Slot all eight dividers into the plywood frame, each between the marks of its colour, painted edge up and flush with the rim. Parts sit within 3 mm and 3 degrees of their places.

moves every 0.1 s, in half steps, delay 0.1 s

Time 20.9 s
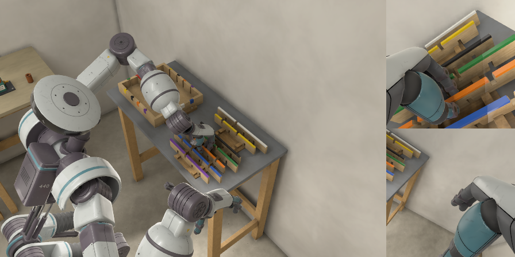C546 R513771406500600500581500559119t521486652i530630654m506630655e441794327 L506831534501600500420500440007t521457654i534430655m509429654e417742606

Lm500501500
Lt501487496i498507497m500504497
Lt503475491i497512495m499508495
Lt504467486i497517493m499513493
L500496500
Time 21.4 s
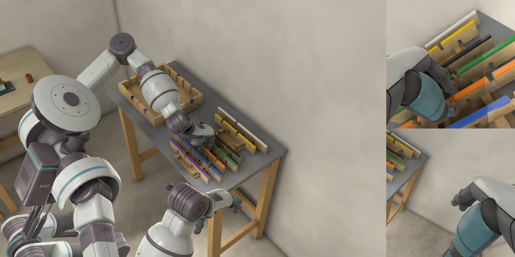C546 R513771406500600500581500559119t521486652i530630654m506630655e441794327 L506831534501600500420500440004t521455653i533431655m509431654e417743606

L500484500i497518493m499514493e494486499
L500466500e490478498
L500442500e482470501
L495426507500504500500e471464506
L479422535500516500500e438484544
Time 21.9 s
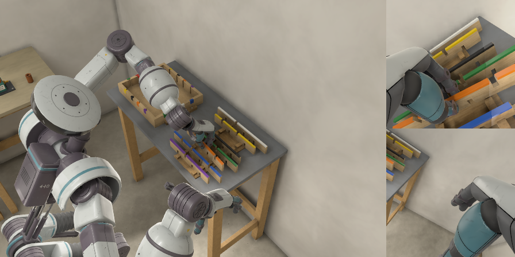C546 R513771406500600500581500559119t521486652i530630654m506630655e441794327 L506822534501600500420501440003t522454653i536432655m510430654e415739606

L462430568498532502500e405522585
L448458597498542502500
L439482610500546500500
L438498612500548500500e355548588
L438500610500550502500e353548574
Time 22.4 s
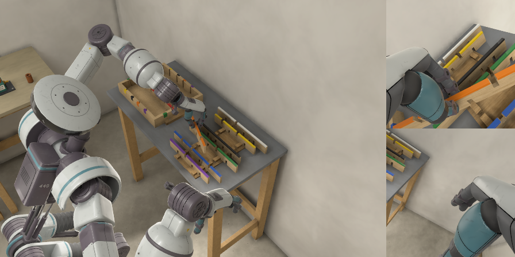C546 R513771406500600501581500559119t521486652i530630654m506630655e440794327 L494810556501600500405501469003t522454653i536432655m510430654e389743625

L439500610500550502500e361552559
L439500610500550500500e364556549
L440500612498550500500e376552535
L438502612498548502500
L438500612500548502500
